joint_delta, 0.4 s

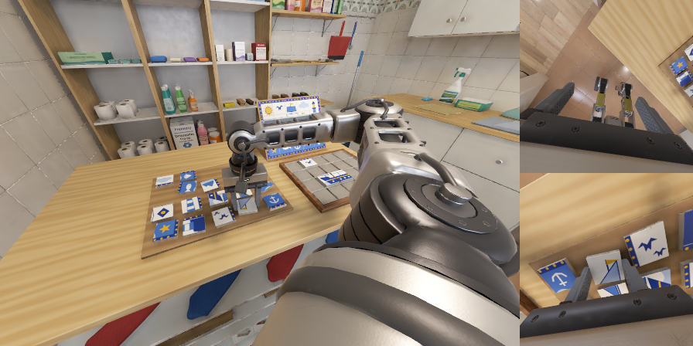R joints 96 79 -102 122 -92 85 -99, 349 -328 23, 0 0 -100, 61 79 0, 54. L joints 128 39 -99 105 -58 98 -115, 377 145 246, 0 0 -100, 0 -100 0, 110. Torso joints 383. Base. Head -52 36. Camera 94 -69 392, 50 -64 -58, -78 -62 0

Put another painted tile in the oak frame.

R507503508502509513498491
